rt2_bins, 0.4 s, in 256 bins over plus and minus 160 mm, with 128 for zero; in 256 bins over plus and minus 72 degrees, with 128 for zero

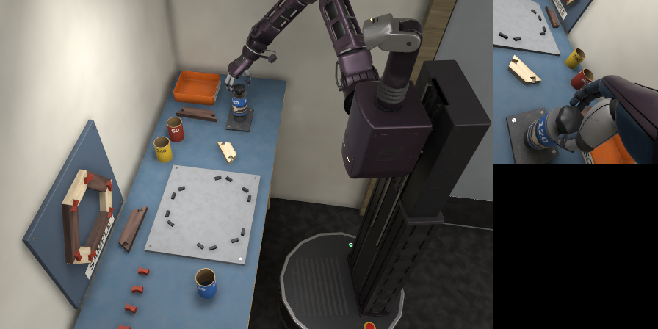R 403 -402 158, 0 1 -100, 90 43 0, 43, tips 12 11 104, 20 67 105, 5 67 105, -9 34 53, -18 33 48. Base. Camera 432 793 1165, -3 -64 -77, -100 5 0

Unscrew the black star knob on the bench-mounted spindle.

0 128 128 128 128 128 43 120 128 128 128 128 128 128 128 128 128 127 128 129 128 128 128 128 128 128
